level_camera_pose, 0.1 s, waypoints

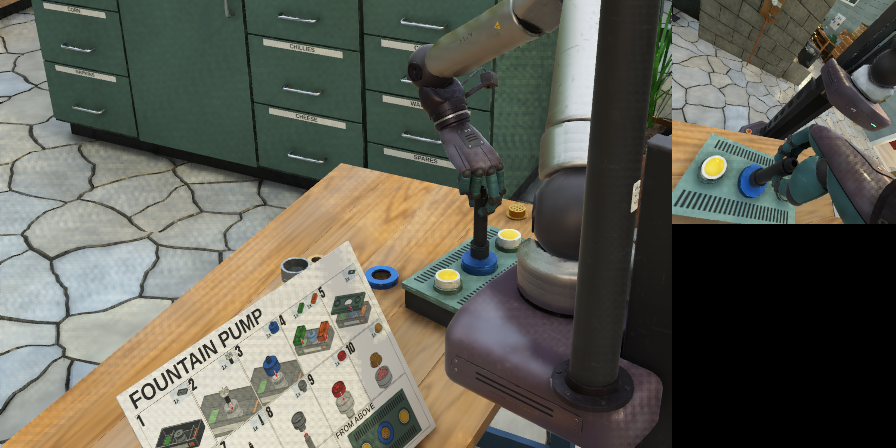R 202 841 1495, 0 100 -1, 55 -1 -84, 16, tips 15 30 124, 25 61 125, 6 62 124, -10 43 56, -22 42 51. Base. Camera 1017, -2 50 86, 100 4 0
R550710624500600499555499416016t500500500i500500500m500500500r500500500l500500500 B500500500

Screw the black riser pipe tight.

R550711624500600500556499417033t500492500i499510500m500509501r500497503l501500500
